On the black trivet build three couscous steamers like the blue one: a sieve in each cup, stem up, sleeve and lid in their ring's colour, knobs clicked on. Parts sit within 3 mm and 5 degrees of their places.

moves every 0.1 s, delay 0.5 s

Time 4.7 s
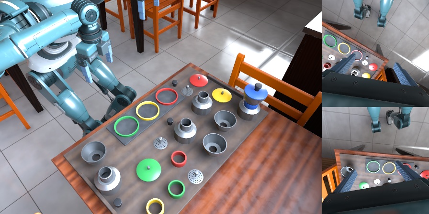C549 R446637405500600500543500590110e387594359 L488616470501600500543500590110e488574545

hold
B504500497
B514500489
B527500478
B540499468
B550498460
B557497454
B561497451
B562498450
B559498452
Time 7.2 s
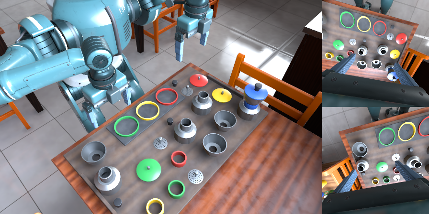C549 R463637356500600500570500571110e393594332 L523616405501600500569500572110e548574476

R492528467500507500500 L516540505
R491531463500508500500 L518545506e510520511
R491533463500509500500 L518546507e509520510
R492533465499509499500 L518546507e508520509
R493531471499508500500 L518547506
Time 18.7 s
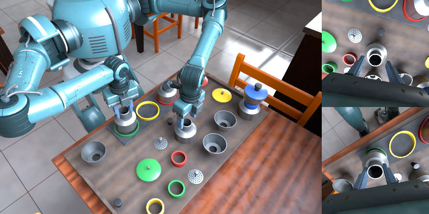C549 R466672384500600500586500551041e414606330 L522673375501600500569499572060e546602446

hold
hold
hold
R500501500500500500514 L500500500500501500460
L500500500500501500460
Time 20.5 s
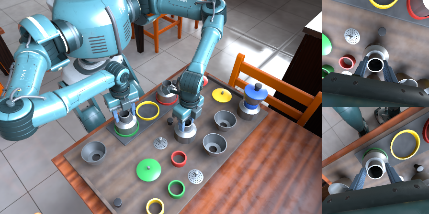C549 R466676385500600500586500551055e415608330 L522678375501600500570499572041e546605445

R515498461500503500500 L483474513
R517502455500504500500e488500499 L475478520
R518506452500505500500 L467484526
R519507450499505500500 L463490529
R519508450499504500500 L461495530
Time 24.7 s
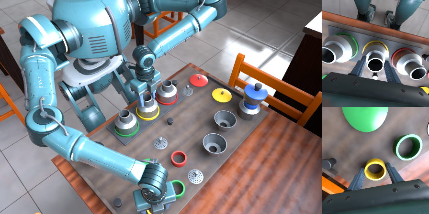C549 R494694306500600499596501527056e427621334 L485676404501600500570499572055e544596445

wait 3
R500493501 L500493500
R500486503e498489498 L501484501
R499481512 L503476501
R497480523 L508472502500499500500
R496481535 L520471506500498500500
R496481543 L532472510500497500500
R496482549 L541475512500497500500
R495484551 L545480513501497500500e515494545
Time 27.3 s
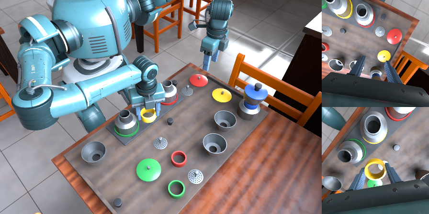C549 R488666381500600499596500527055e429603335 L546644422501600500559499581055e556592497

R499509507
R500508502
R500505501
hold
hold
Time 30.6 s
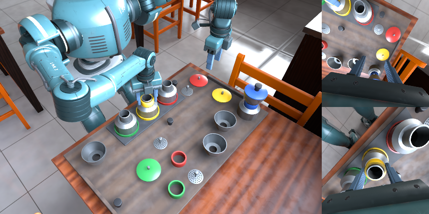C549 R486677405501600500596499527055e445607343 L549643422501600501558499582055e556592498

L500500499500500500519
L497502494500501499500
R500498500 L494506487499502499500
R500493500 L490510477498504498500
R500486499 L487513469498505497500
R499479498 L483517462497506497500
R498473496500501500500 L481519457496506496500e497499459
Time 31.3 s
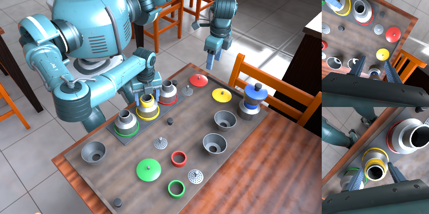C549 R486678405501600500596499527069e445607343 L549643422501600501558499582059e556592498

R495472487 L480520455496507496500
R491475476500502500500 L480520455496507496500
R487478466e464487484 L481520455496507496500
R485481459500502501500 L481520454496507496500
R484484455500502501500 L480520454496507497500
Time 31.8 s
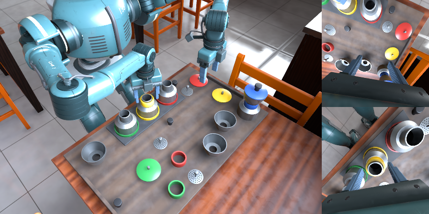C549 R486672405501600500596499527069e444604343 L543649409505600497564499577074e556592485

R484486453500502500500 L480521454496507497500
R485488453500502500500 L480521454495507497500
R486490452499503500500 L480521455495507496500e478511462
R489490451499503501500 L481522456495507496500
R491491450 L482523457495507497500
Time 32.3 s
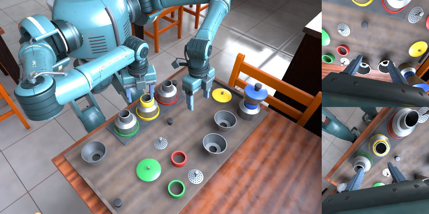C549 R480659391501600500597499524069e429598336 L532660384511599490573499568074e552595461

R495491451500502500500 L485523464496506498500
R500491451500503500500e483500500 L489520472496505498500
R507490452e496496501 L494517483
R513490455499502500500 L498514493498501499500
R518490463499502500500 L500509498
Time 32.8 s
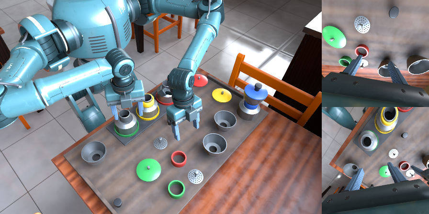C549 R472652364500600500598500520069e405599330 L520672360515597481581499558074e541602439

R519491472499502500500 L501504500
R516494481
R511496488
R506498495 L500500500
hold
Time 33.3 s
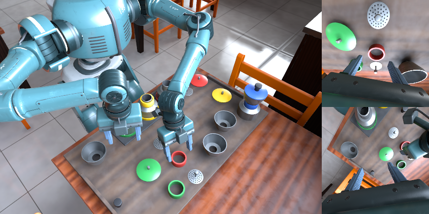C549 R474647338500600501599500516069e399599330 L514682347516595475585499552074e532610430

hold
hold
L500505500
L501511500501500500500
L501515500
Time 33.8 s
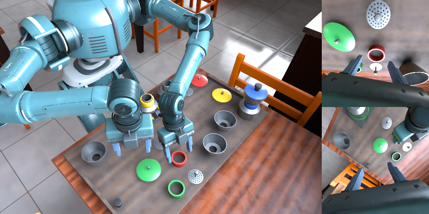C549 R480644328500600500599500514069e406598331 L514683347516595474586499552074e533610430

L500515500
L499513500
L500511500
L500508500
L500505500
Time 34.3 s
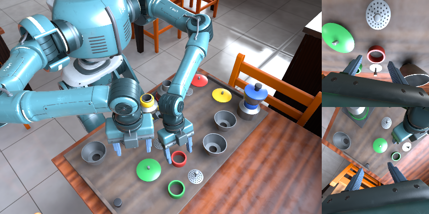C549 R481644328500600500599500514069e406598331 L515686347517595475585499552074e532612429

hold
hold
L500500500500500500460
L500500500500500500460
L500500500500500500460
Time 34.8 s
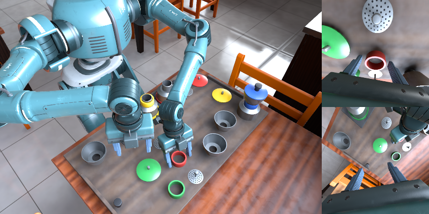C549 R481644328500600500599500514069e406598331 L515692347517595475585499552074e531615429

L500500500500500500460
L500500500500500500490
L500500500500500500490
L500500500500500500490
hold
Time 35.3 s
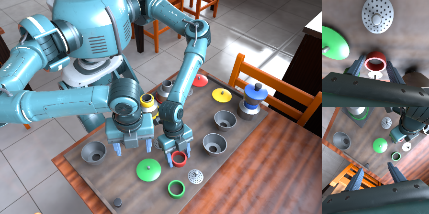C549 R481644328500600500599500514069e406598331 L515693347517595475586499552059e531616429

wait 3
R504505498500501500505 L500492500500499500500
R509511497 L500484503500497500500
R516518496500502500500 L499477512500493501500
R522523495500502500500 L498474523500488501500
R527529494500503500500 L497473534500484500500
R530534493500503500500 L495476543500482500500
R532537492499504500500 L494479548501481500500
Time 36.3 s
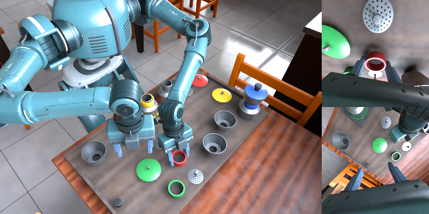C549 R482645328500600500599500513074e406598331 L515690347517595475585499553054e531615429

R533537491499504500500 L494481550501481500500
R532537492499504499500 L494483550501481500500e512480521
R530537493499503499500 L494485551501481501500e511481522
R523533494500503499500 L494487552501481501500
R517528495 L494487552500481500500
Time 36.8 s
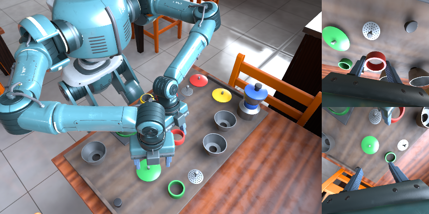C549 R495660325499600500600501509074e419604332 L513677364522595479569500573054e538604436

R510521497499501499500 L493487552501481500500
R504514499499501500500 L493488552501481500500
R501508500 L494489551501482500500
R500504500 L494492549501483500500
R500502500 L495496541501485500500
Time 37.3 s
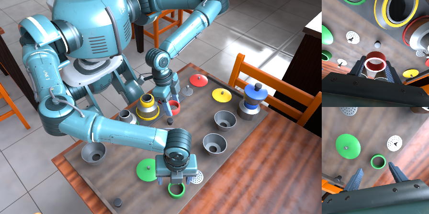C549 R510679321499600500600501502074e436614337 L510669391527595488539501592054e545594448

L496500531501488500500
L497505519501492500500
L499509510e501501500
L500508503500499500500
L500504500
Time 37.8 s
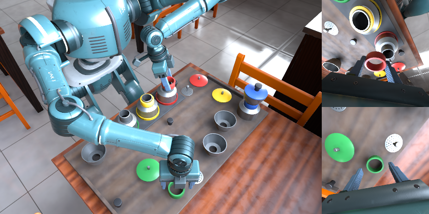C549 R511685321499600499600501501074e440618340 L507663417530595497508501600054e550588460

hold
hold
hold
hold
hold
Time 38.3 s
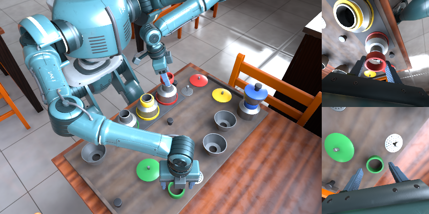C549 R512685321499600499600501501074e440618340 L506666425530595500498500600054e551588462

R499508499 L500503500
R499515499 L501506500
R500517500 L501507499
R501514500 L500507500
R500511500 L500507500
R500508500 L500507500
L500505500
hold
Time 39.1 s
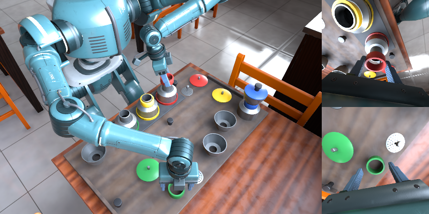C549 R511689320499600500600501501074e440619340 L506668425530595500498500600054e551589462

hold
L500500500501500500500
hold
R500500500500500500460 L500503500
R500500500500500500460 L500508500
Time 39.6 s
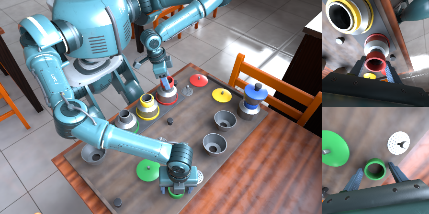C549 R511694320499600499600501501074e441622341 L506671424530595500498500600054e551592460

R500500500500500500460 L500512500
R500500500500500500460 L500511500
R500500500500500500460 L500509500
R500500500500500500490 L500506500
R500500500500500500490 L500503500
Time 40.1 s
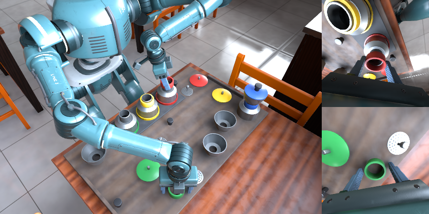C549 R511694320499600499600501501068e441622341 L506672424530595501498500600054e551592460

R500500501500500500490
hold
hold
hold
hold
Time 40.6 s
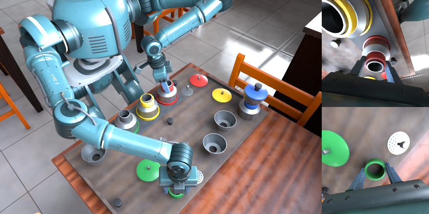C549 R511694320499600499600501501054e441622341 L506677424530595501498500600054e551596458

hold
R499494501 L500501500500500501515
R497487503
R492483511 L500500500500500500500
R485482520e478484488
R478482530e472483486
R473480536e469483486 L500499500
R470482540 L500493501
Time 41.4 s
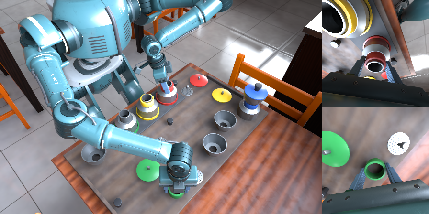C549 R511693321499600499600501501054e440622340 L506677424530595501498500600060e551596458

R470480541 L500485500
R469481542 L501479500
R469482542 L503476498500500501533
R470482541 L510481492500500502500
R470483542 L519488486500500503500e504494518
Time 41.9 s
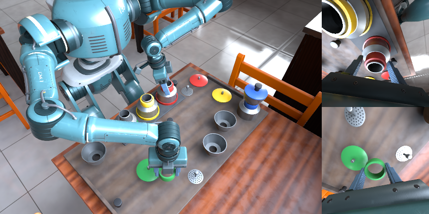C549 R502683333500600499600500501054e428614334 L506677424530595501498500600069e551596458

R470483542 L528493479500500504500e506499519
R470484541 L535496473500500505500e507505518
R471486540 L539500470500500506500e506509513
R472489538 L541503470499500506500e505511509
R476493532 L542504469499500506500e504511504
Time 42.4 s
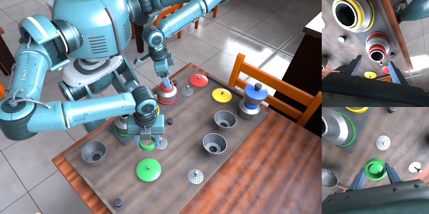C549 R486673355500600499600500501054e416608331 L508667423528596501498500600080e552590464

R483498524 L541504469500500506500e502511496
R490503514 L542505468500500506500e500510490
R496508507 L541507469499500505500e499512486
R499508503 L540508470499500505500
R500505501 L538509471499500505500
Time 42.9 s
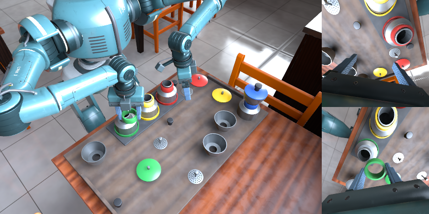C549 R471665377501600499600499501054e412603330 L527665409519598501498499600102e555593472

L532510476500500504500
L524511481500500503500
L514512488499500502500
L506512495499500501500
L501509499
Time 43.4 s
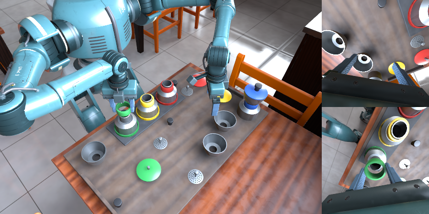C549 R466666384500600500600500501054e414604331 L549668393507600501498499600102e555600467

L500505499
hold
hold
hold
hold
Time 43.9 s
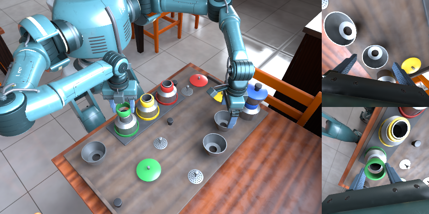C549 R466667385500600500600500501054e414604331 L560674384500600501498499600102e553606459

hold
R500502499 L499507501
R500505499 L499514501
R500507499 L500516500
R500507500500500499500 L500513500
R500507500 L500510500
R500507500 L500507500
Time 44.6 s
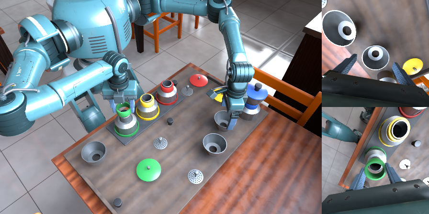C549 R466667384500600500600500501054e414604331 L560676384501600500498500600102e553607459

hold
L500501500
hold
hold
R500506500 L500500500500500500460
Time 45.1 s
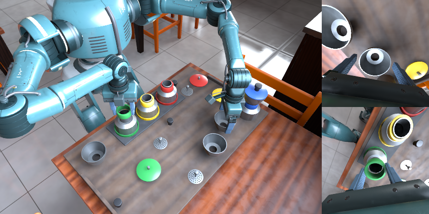C549 R466670384501600500600499501054e413606330 L560683384501600501498499600102e553610458

R499511500 L500500500500500500460
R499512500 L500500500500500500460
R500511500 L500500500500500500460
R500508500 L500500500500500500490
R500505500 L500500500500500500490
L500500500500500500490
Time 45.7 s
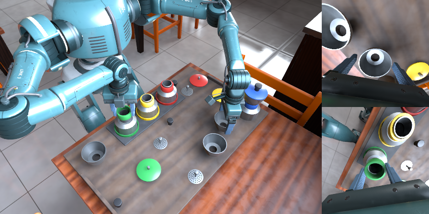C549 R466672384501600500600499501054e414607330 L560683384501600500498500600097e553611458

hold
hold
hold
hold
R500501500500500500515 L499493501
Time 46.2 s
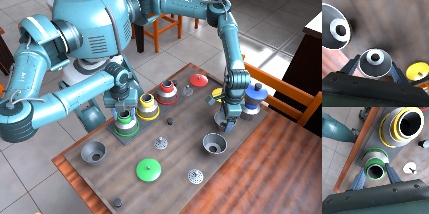C549 R465677384501600500600499501054e414610330 L560683384501600500498500600083e553611458

L496486503
L488482508
L479481515
L470479522e506482523
R500499500 L463477527e505480524
R500493500 L460477530e504483524
R500486500 L459479530e503486523
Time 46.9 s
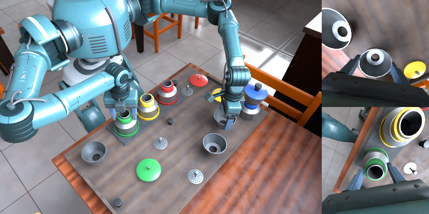C549 R465678384501600500600499501069e414610330 L559680385501600500498500600083e553609459

R499480499e496485500 L458479531e501486520
R497477497500500500533 L458479531501500501500e500486517
R493481490 L458480531e499487514
R488487482 L458481530e499488512
R481494472 L459483530e498488509
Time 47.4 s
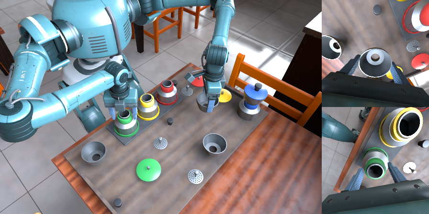C549 R465676384501600500600499501069e414609330 L541668398502600500498500600083e556600471

R477498465 L461485528e497488505
R474503461 L468491523e498491503
R472506459500500501500 L476496518e498494500
R473508461 L485503510e500497499
R476510464 L493508504
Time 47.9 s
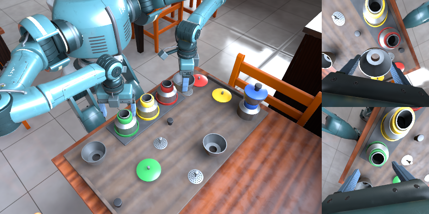C549 R461666378501600500600499501097e406603330 L519657415501600500498500600083e556593480

R480512470 L498508502
R485513477 L499504500
R492513487 L500501500
R497512495
R499509499
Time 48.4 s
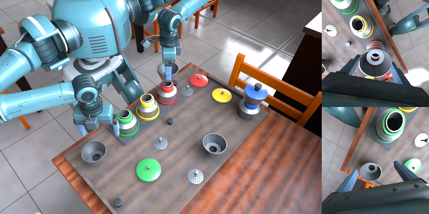C549 R447669357500600500600500501102e378607333 L506655424501600500498500600083e555589481

R500504500 L500500500
R500501500
hold
hold
hold
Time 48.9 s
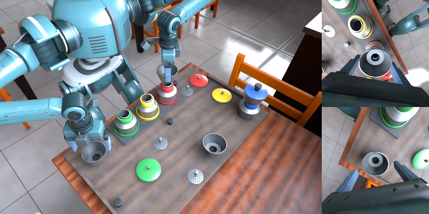C549 R441676349500600500600500501102e368611337 L505657425501600500498500600083e555590480

hold
R501507500 L500503500
R501514500 L500506500
R500516500 L500507500
R500514501 L500506500
R500510501 L500507500
R500507500 L500507500
L500504500
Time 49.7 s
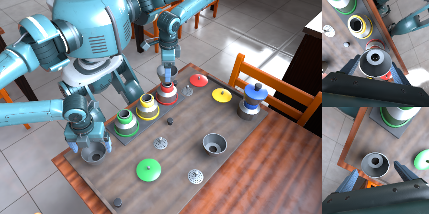C549 R441678349500600499600500501102e368611336 L505658425501600500498500600083e555590480

hold
hold
L500500500
R500500500500500500460 L500501500
R500500500500500500460 L500504500
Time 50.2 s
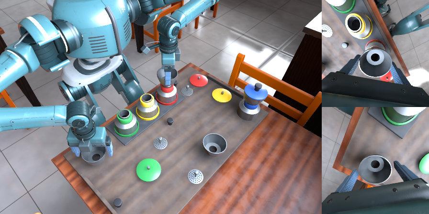C549 R441684349500600500600500501102e369613336 L505661425501600500498500600083e556592479

R500500500500500500460 L500506500
R500500500500500500460 L500506500
R500500500500500500460 L500504500
R500500500500500500490
R500500500500500500490
R500500500500500500490
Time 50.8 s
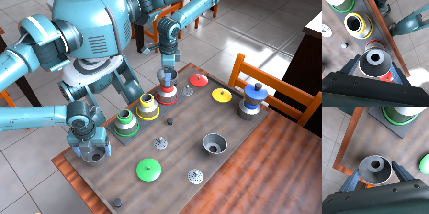C549 R441684349500600499600500501086e369613336 L505663425501600500498500600083e556593479

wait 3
R500494500 L500501500500500500514
R501486501
R504478505
R508472511
R513469520e517488493
R518469527e527485490 L500499500
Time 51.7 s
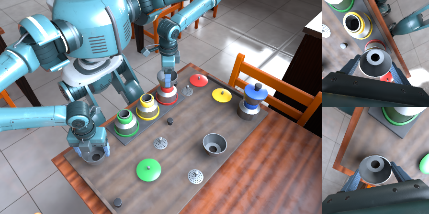C549 R441684349500600500600500501082e369613336 L505664425501600500498500600083e556593479

R522472532e536482489 L500493501
R523475534e543483491 L500486500500500500505
R524477535 L502481497
R524480536 L504480493
R523483534 L510484484
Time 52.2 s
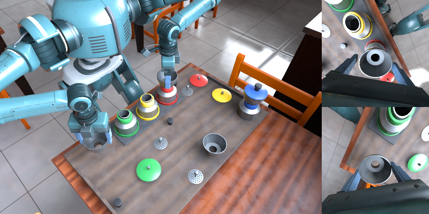C549 R446670355500600499600500501082e372610335 L505664424501600500498500600097e556593479

R521486530 L515490475
R516493524 L520497467e497499484
R512499518 L524502460e497501479
R507504510 L526506457e497506476
R503508504 L527509456e496508474
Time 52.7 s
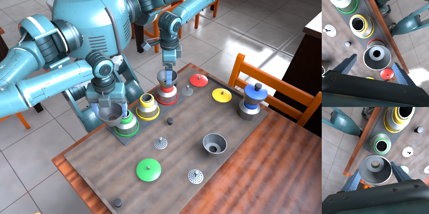C549 R459657374500600499600500501082e395601330 L507656422501600500498500600102e555590480

R501508501 L527511456
R500504500 L526512457
R500502500 L526513458
L526513457
L526514457
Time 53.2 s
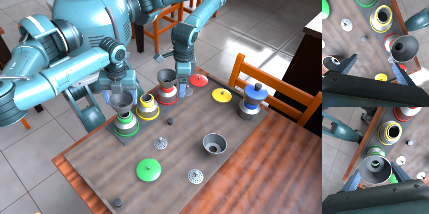C549 R465656384500600500600500501082e412597331 L519656403500600501498499600102e554591471

L526515457
L526515458
L524516461
L520516467
L515516475
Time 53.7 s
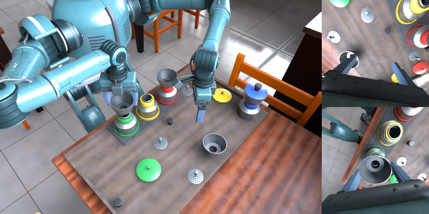C549 R466658385500600500600500501082e412598331 L532662380500600501498499600102e550597455

L509514485
L504513493
L502509498499500499500
L501505499
hold
